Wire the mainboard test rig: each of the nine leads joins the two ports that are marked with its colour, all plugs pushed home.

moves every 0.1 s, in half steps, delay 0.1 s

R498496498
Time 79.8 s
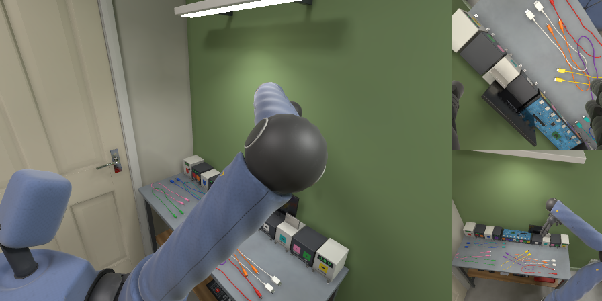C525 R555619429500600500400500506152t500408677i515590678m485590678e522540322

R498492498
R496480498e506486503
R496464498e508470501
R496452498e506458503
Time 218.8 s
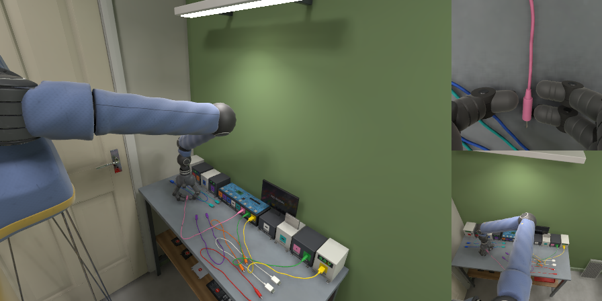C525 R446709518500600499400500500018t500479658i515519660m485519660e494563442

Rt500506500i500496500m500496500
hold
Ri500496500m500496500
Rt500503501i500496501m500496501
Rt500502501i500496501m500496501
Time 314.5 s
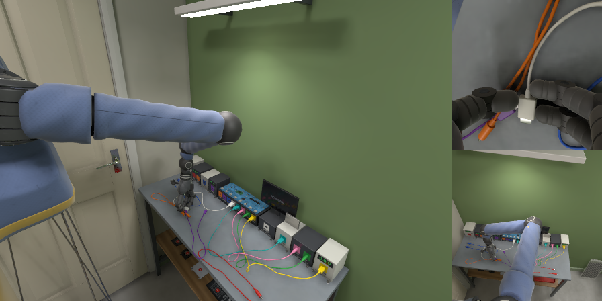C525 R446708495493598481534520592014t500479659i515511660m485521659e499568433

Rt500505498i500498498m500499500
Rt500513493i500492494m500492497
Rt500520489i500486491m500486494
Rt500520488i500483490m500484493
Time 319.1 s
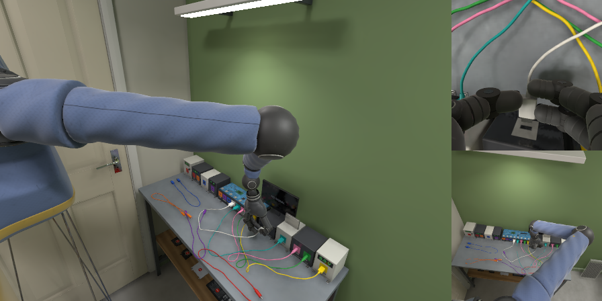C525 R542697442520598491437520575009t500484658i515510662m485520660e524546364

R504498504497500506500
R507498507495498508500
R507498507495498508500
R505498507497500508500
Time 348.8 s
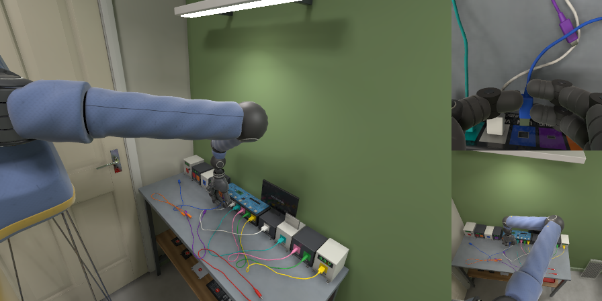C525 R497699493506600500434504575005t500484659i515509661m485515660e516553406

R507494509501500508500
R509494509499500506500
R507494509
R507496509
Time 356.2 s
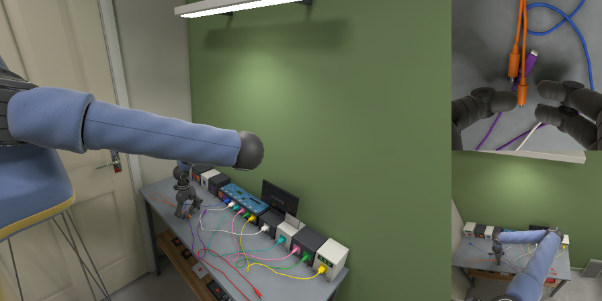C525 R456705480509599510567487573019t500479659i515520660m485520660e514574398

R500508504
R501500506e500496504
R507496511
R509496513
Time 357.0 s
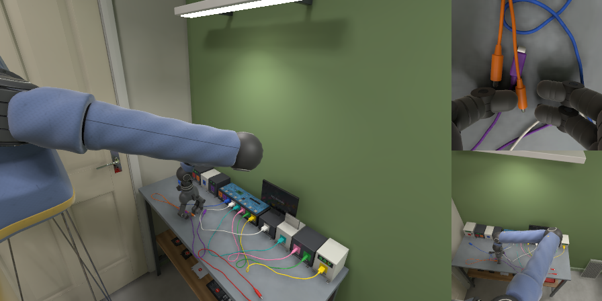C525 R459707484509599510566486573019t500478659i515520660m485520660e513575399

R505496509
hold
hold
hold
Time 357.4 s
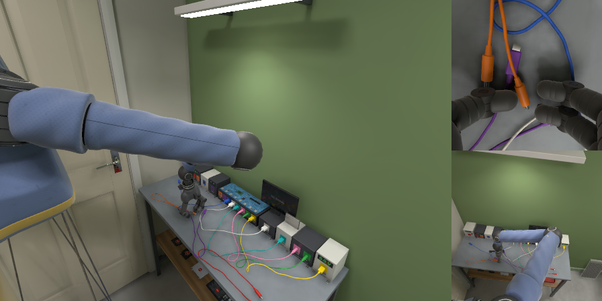C525 R461707486509599510567486573019t500478659i515520660m485520660e513575400

hold
hold
R496498500496494504500
R494498499491488507500
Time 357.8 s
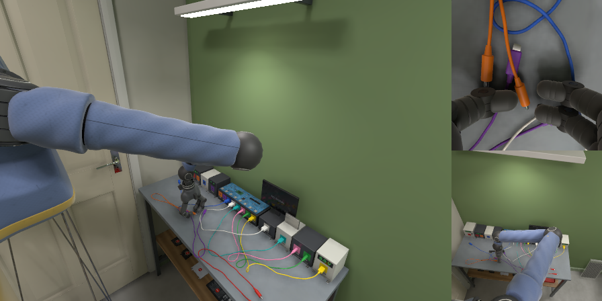C525 R461707486509599510566487574019t500478659i515520660m485520660e513575400

R492496501487484509500
R490496501483480512500
R490496503481476512500e490488537
R490498503481476512500e485488547
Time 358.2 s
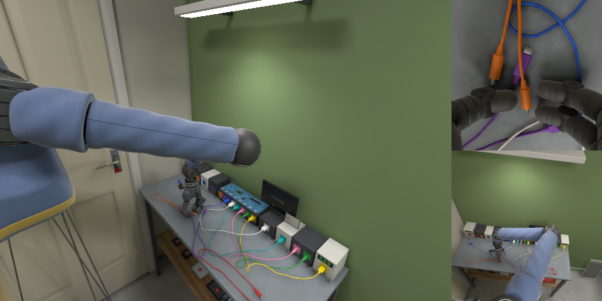C525 R459707486500600500556500583019t500478659i515520660m485520660e512573404

R490498501479478512500
R488498503481478510500
R490498503485482507500
R494500501487488505500
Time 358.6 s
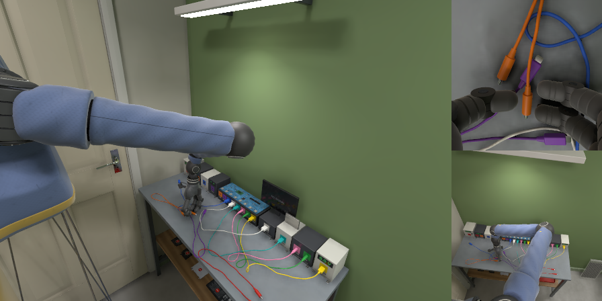C525 R457707486493598484539517590019t500478659i515520660m485520660e507571416

R496506500492494501500
R498510500
R496508500
hold
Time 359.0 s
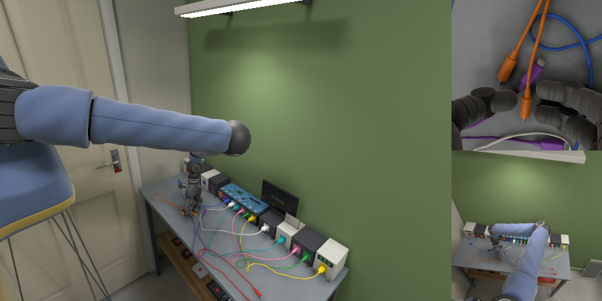C525 R457708486492598481537521591018t500479659i515519659m485519659e506572419

Rt500505500i500497501m500497501
hold
Rt500505500
Rt500504500i500497501m500497501
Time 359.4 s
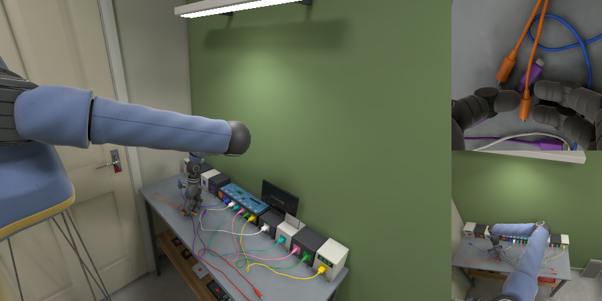C525 R457708487493598481537520591012t500483659i515517659m485517659e506572419

Rt500503500i500497501m500497501
Rt500504500i500496501m500496501
R496504496t500501500i500502501m500496501
Rt500503497i500498499m500498499
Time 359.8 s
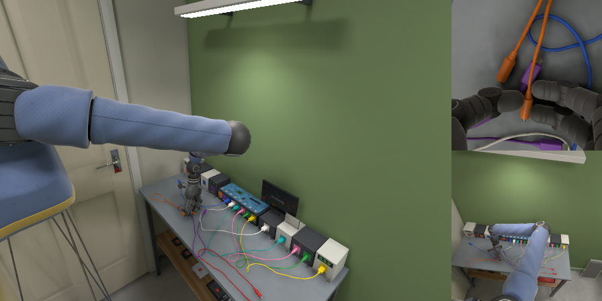C525 R457708486493598481537520591006t500486659i515514660m485514660e506572419

Rt500511493i500491496m500492496
Rt500518487i500485492m500486492
Rt500519487i500484491m500485491
hold
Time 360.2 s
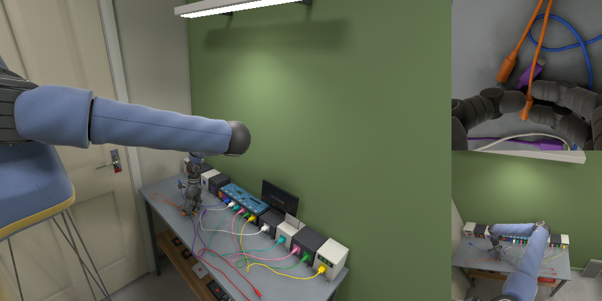C525 R457708486493598481537520591002t500488657i515513658m485513659e506572419

Ri500485492m500484492
hold
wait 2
R496494496
R496482496
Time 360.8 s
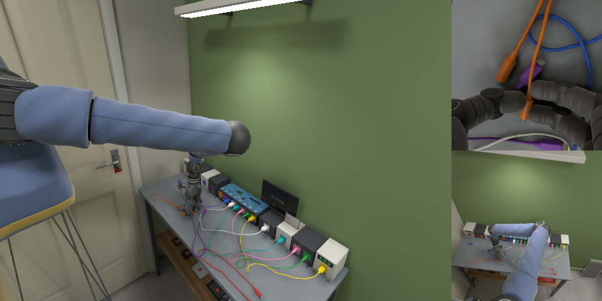C525 R457708486493598481537520591002t500488657i515512658m485513659e506572419

R496468500500498500500
R498456500502494500500e510466499
R498438500504486498500e513432509
R496422498506480497500e515418508
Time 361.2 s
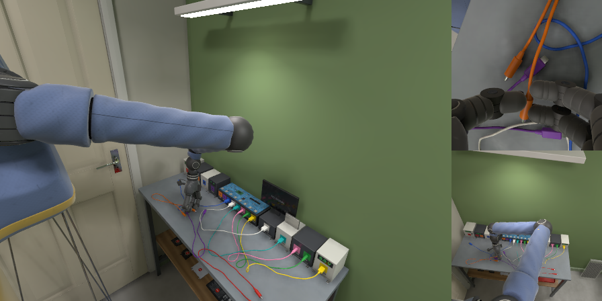C525 R457699486494598482532518593002t500488658i515512659m485513659e508563419

R494414499506478497500e514428499
R494412501506478499500e515440488
R489408509506478497500e511442493
R482408516507480495500e503440506
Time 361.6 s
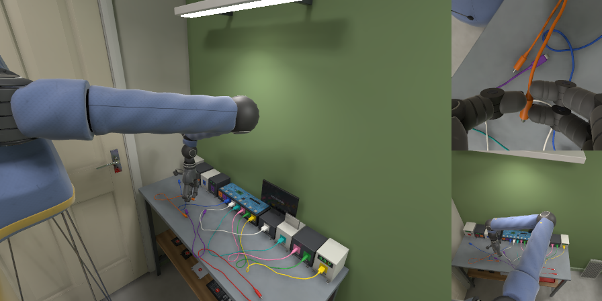C525 R456683486498599487518513597002t500488658i515512659m485513659e511552418

R475408524505482494500e496442518
R471406529505486494500e492444523
R466404535505488492500e487438533
R464406538505488490500
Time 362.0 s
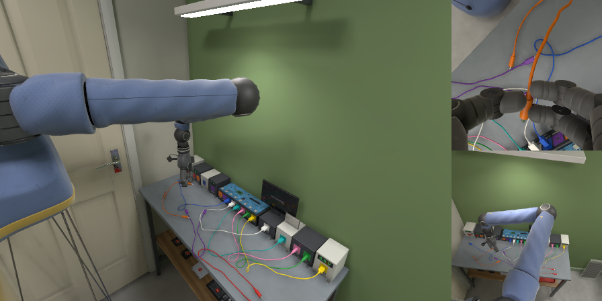C525 R451663492504600492506507600002t500488658i515512659m485513659e510538421

R460406540505488490500
R459404542505490490500
R459404542505490490500e470434541
R461404542505490490500e466428541
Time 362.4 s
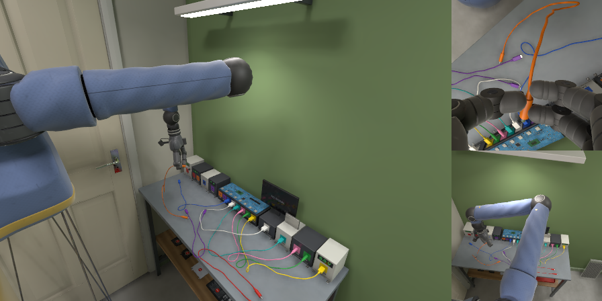C525 R444642501511599498498503600002t500488658i515512659m485513659e505525430

R459404542505490490500t500518489i500485493m500485492
R459402544507490491500t500515491i500488495m500487494
R459404542507488491500i500488494
R462404540505488490500t500514491i500488494m500488494e457424530
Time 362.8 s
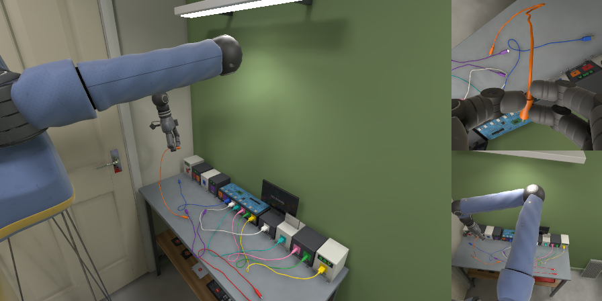C525 R436622511518598504490498599002t500488658i515512660m485513660e497509438

R461406542505490490500e453416527
R459404542507490491500e449414523
R459404542507488491500e452420517
R460404540507488493500e450424513
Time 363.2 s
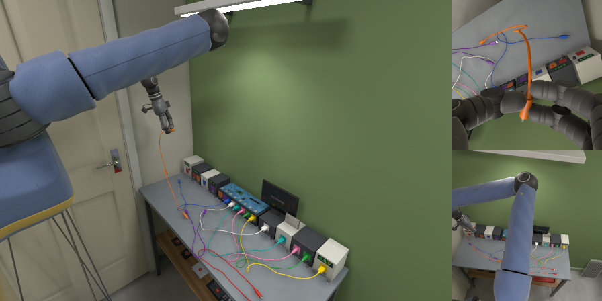C525 R428601520524596510481494598002t500488658i515512660m485513660e486491445

R459406542509488493500e453430509
R459404542509488493500e451430507
R461404542507488491500e449432505
R462406540507488491500e448432501
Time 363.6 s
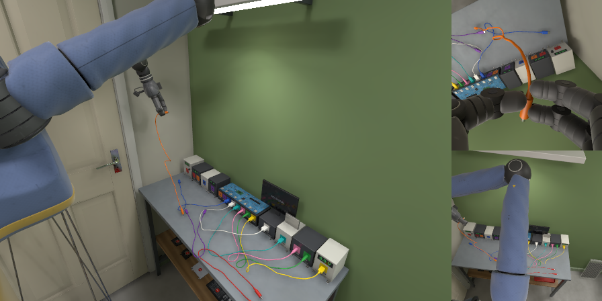C525 R420580530528594518472490596002t500488658i515512660m485513660e475474447

R462412538509490493500e437412489
R464418535509490495500e424390474
R471434527507492495500t500515490i500487493m500487493e426400472
R478450520504494496500t500517489i500485492m500485492e442428476
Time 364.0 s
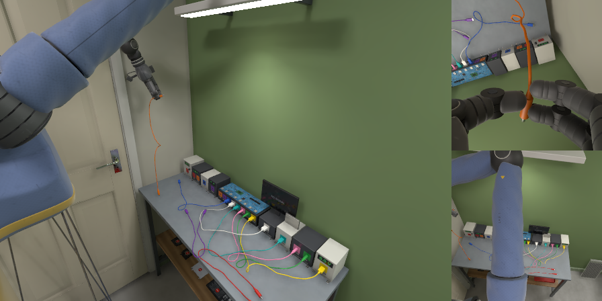C525 R413562538532591526464487592002t500488658i515512660m485513660e460454445

R487472513t500518488i500485491m500484491e469462485
R495490506502498500500i500484491
Rt500515490i500487493m500487493
Rt500514491i500488494
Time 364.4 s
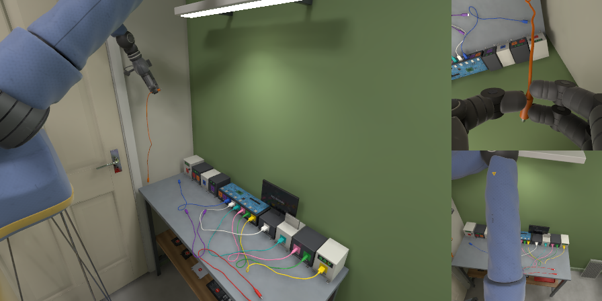C525 R411557541532590528462486591002t500488658i515512660m485513660e451443441

hold
hold
hold
R492498497
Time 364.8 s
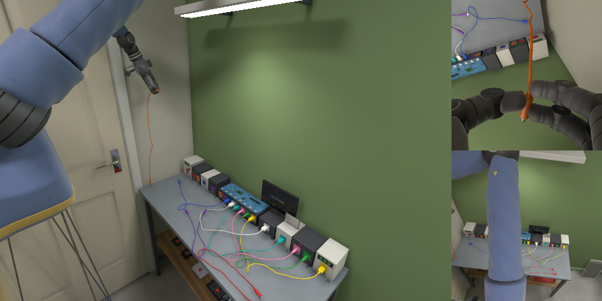C525 R411557541532590528462485591002t500488658i515512660m485512660e452443441

hold
R496498500
hold
hold
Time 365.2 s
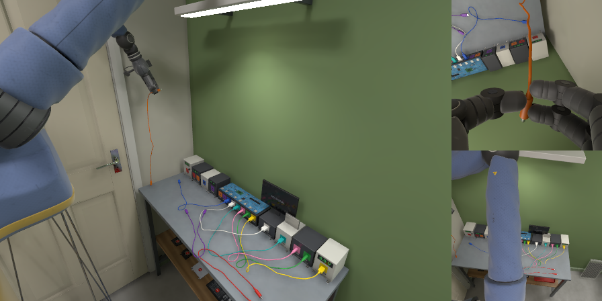C525 R411557540532590528462485591002t500488658i515512660m485512660e451443441

R496502500
R500520500498498502500e502502502
R508542501496494504500e509512507
R516568504495492506500t500515490i500487493e531538515
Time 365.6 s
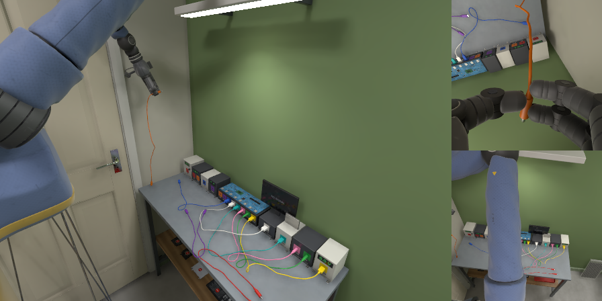C525 R412562540531591527460486591002t500488658i515512660m485512660e452443442

R522590504495490508500e546560521
R524600504493490507500i500488493e550568523
R524602502493490507500t500516489i500486492m500486492e548570525
R522602502493488507500t500518488i500485491m500484491e546572523
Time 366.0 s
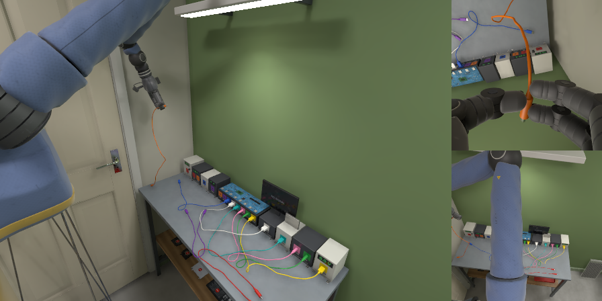C525 R417581541525594525455488589002t500488658i515512660m485513660e459453445

R520604502493488507500t500520486i500483490m500483490e544574523
R520604502493488507500e542578522
R522602504491488507500e538576520
R524604504491488507500e534578520
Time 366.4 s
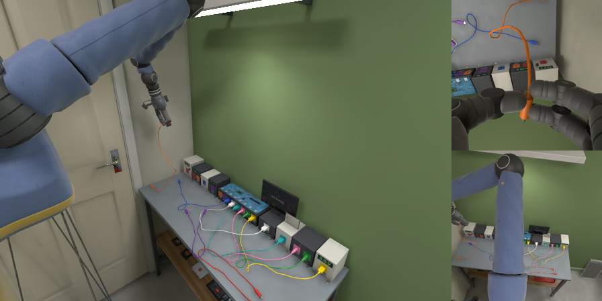C525 R422604542517596521448491585001t500488658i515512660m485513660e467468450

R524602504493488507500e530578519
R524602504493488507500e526578521
R524604504491488505500e522578520
R522604504491488505500e518582522
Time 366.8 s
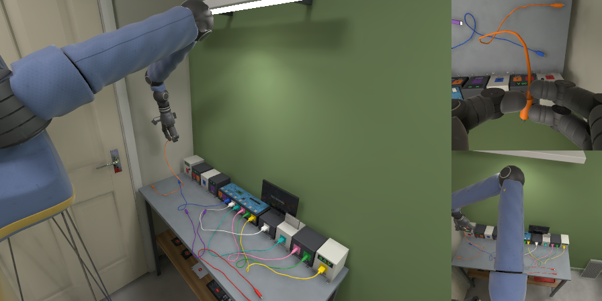C525 R428627543511598515441494581001t500488658i515512660m485513660e473484455

R522604504491488505500e514580522
R524602504491488505500e510578521
R524602504491488505500e504578523
R524604504491488505500e500578522
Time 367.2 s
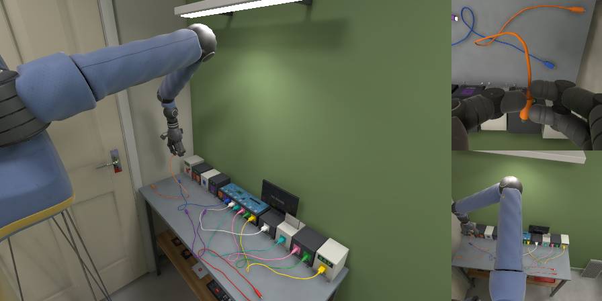C525 R433651544505599509434497575001t500488658i515512660m485513660e476500460

R524602504492488503500e498584522
R521596506494490503500e500592518
R521590506494492501500e507600509
R519578508496494502500e510598503
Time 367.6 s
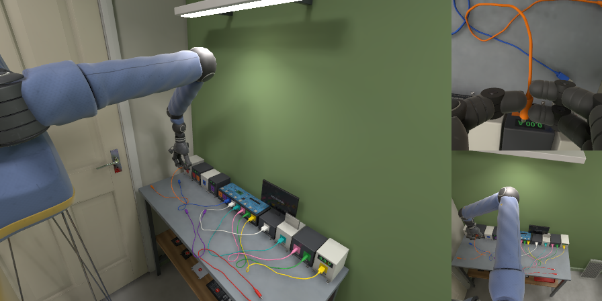C525 R439673545502600502428500570001t500488658i515512660m485513660e475518464

R517570510498494502500
R517560512t500518487i500485491m500484491
R513554513t500520486i500483490m500482490
R515550514e491560507
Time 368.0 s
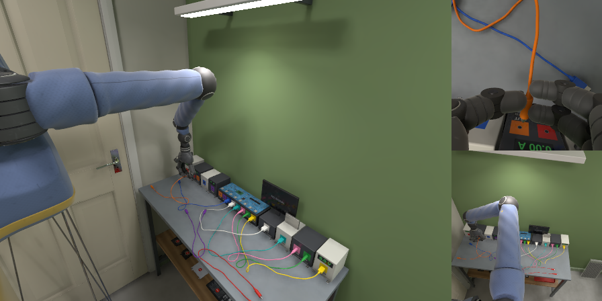C525 R443689547500600500426500567001t500488658i515512660m485513660e475535466

R515546514e496570502
R517532514t500519487i500484491m500483491
R514514516t500516490i500487493m500486493
R507504511t500515490i500488493m500487493
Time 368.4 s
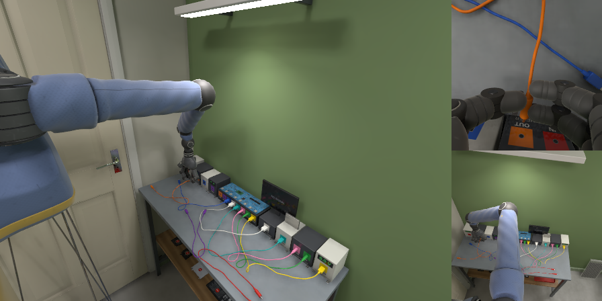C525 R447698550500600500426500567001t500488659i515512660m485512660e474546466

hold
Rt500515490
hold
hold
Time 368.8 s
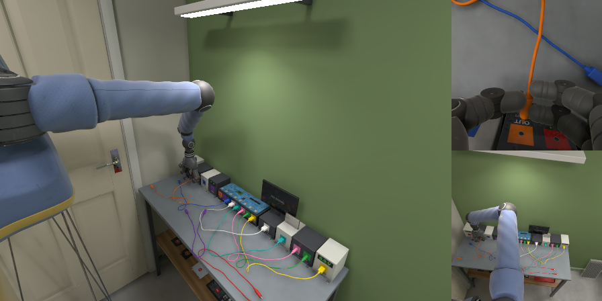C525 R448698551501600501426500567002t500488659i515512660m485512660e474547466

hold
R500496500
R502498500
hold
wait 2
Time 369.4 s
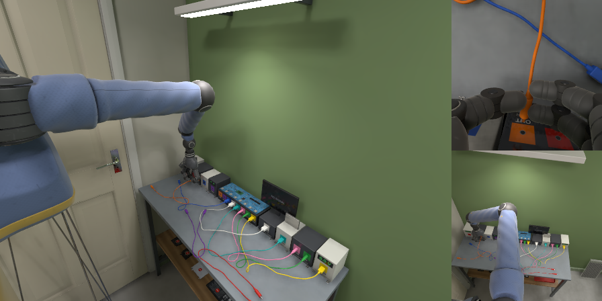C525 R449698551501600501426500567002t500488659i515512660m485512660e474547466

R500496502500500496500
R501498506503498494500
R501498508505498494500
R503498508507498493500
R505498507
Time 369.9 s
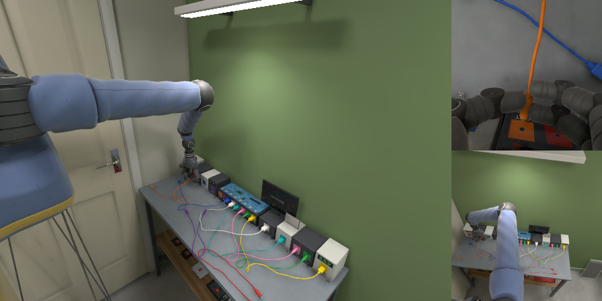C525 R449699553503600502425501566002t500488659i515512660m485512660e473547467

R503498506502498496500
R503498506
R505498507
R507498507
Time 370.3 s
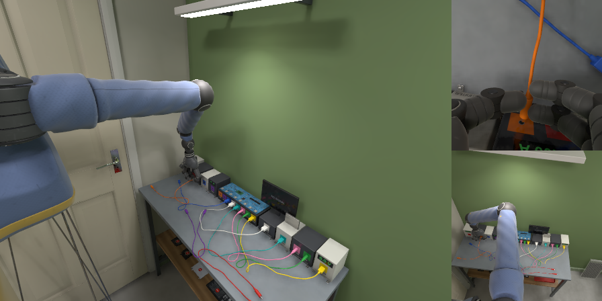C525 R451699554506600505425502566002t500488659i515512660m485512660e473546467

R505496507
R506496505t500517489i500486492m500485492
Rt500519487i500484491m500484491
Rt500520485i500483489m500482489
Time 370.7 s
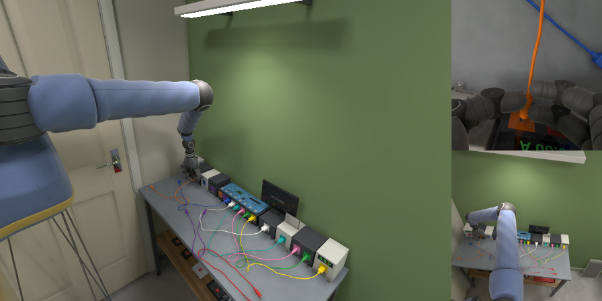C525 R452699555506600505424502565002t500488659i515512660m485512660e473547467

hold
Rt500521485
R505496507
R511496511500502502500
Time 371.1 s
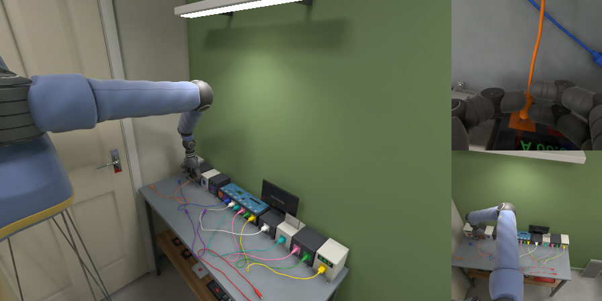C525 R452699555506600505424502565001t500488659i515512660m485512660e473547467

R513494513
R513494513498500502500
R513494513
hold
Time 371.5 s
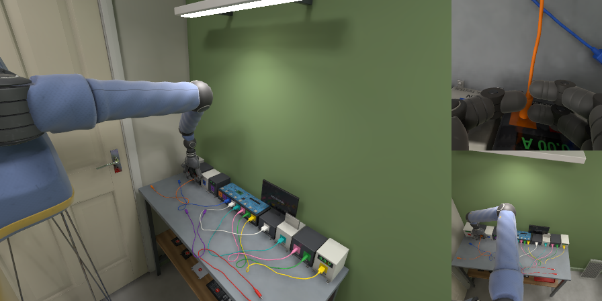C525 R453699556505600504425501566001t500488659i515512660m485512660e472548468

hold
R504496504
R500496502i500483490
Rt500515489i500488493m500488492
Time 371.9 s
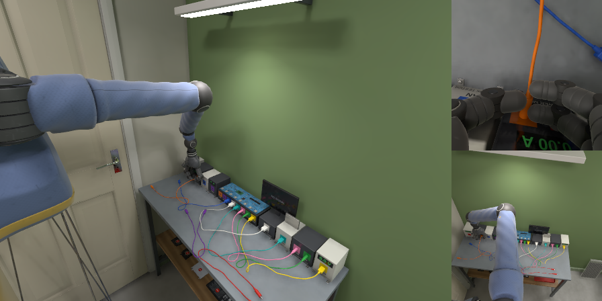C525 R453699556505600504425501566001t500488659i515512660m485512660e472548468

R500496502t500503496i500498498m500498497
Rt500494500i500505500m500505500
Rt500493500i500506500m500506500
Rt500493501m500506501
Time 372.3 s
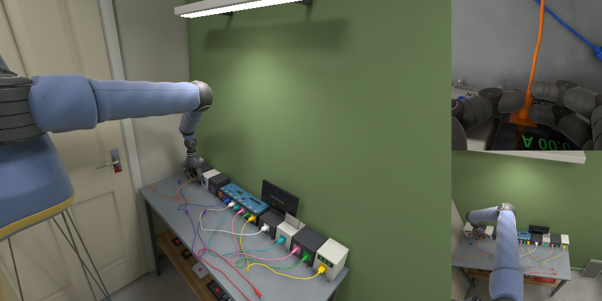C525 R453699556505600504425501566007t500485658i515515660m485514659e472548468

R496498498t500496500m500503500
Rt500499500
R496494498i500499500m500499500
R492480495t500501500i500499500
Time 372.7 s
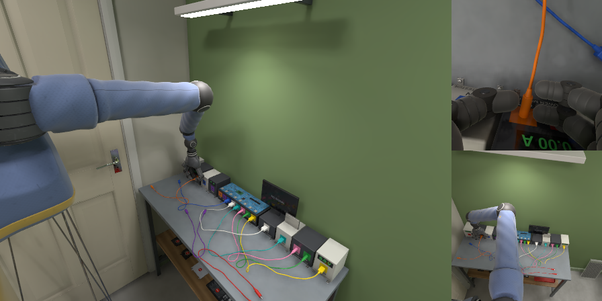C525 R453699556505600504425501566016t500480658i515518660m485518660e472547468

R485464488498498500500e502474498
R473458469496494502500e509464495
R461460450496488502500
R469472434494474499500
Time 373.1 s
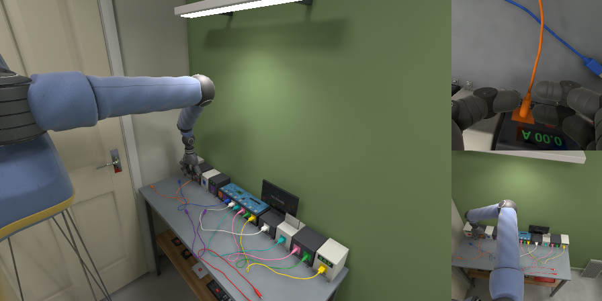C525 R448691550504600502422502562014t500481658i515517660m485517660e476539465

R486486426492460497500t500497500i500503500m500503500
R495496427494454497500e529488477
R499498430494452495500e531500471
R501498428495452493500e536512465
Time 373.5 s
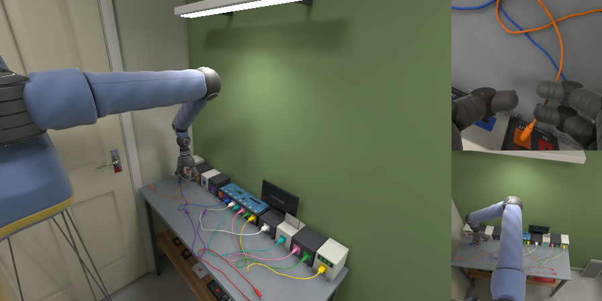C525 R447689536506600500408506538019t500479658i515520660m485520660e480535461

R499498430497452494500e543524456
R499498430497452494500e541522456
R501500428497452492500e539522456
R501496432499454492500e539516454
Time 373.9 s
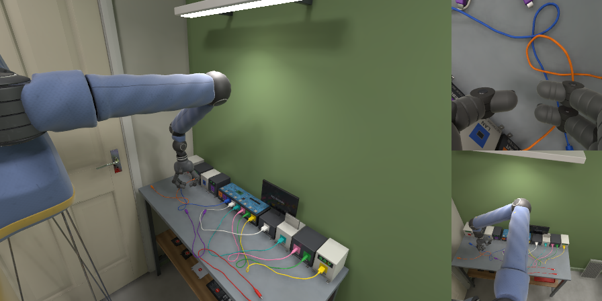C525 R448689519512599502401512497020t500478658i515520660m485520660e491538450

R499498430499454494500e535504457
R499498430499454494500e528486467
R499498430501454492500e533498457
R499498432501454492500e542520442
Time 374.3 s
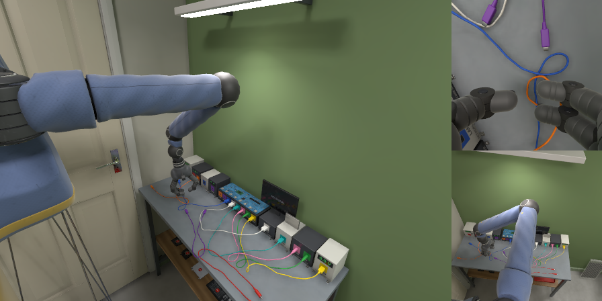C525 R448689506515599506407516467020t500478658i515520660m485520660e496537443

R502496438501458494500
R501500450500468496500
R499498468500478496500e524510466
R497498486e517520474
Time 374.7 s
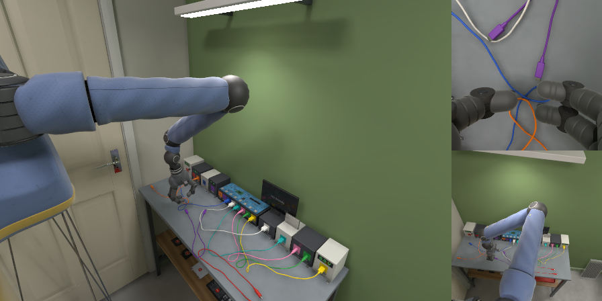C525 R449689493517598512421521443020t500478658i515520660m485520660e503538433

R496498496500498500500e507510487
hold
hold
R501514494500506500500
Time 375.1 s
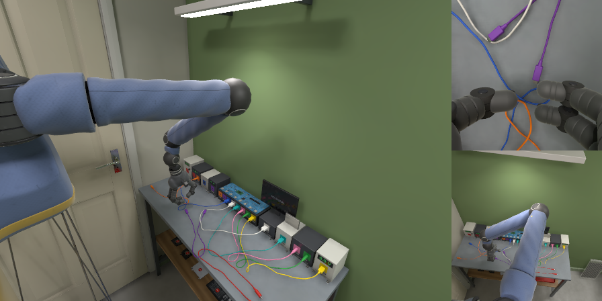C525 R449689492517598512422521441020t500478658i515520660m485520660e505540430

R505532486500514500500
R508548479500520500500
R510554479500520500500
R508552485500516500500e504562478
